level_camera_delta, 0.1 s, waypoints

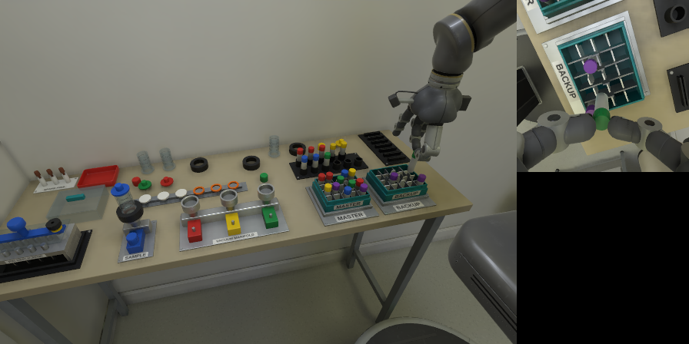R 389 424 595, 0 100 0, 19 0 98, 10, tips 0 -19 158, 30 101 173, 0 15 160, -30 100 174. Base. Camera 554, -2 62 78, 100 4 0

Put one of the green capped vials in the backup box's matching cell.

R499513500500500500490t500504498i500500500m500494498r500500500
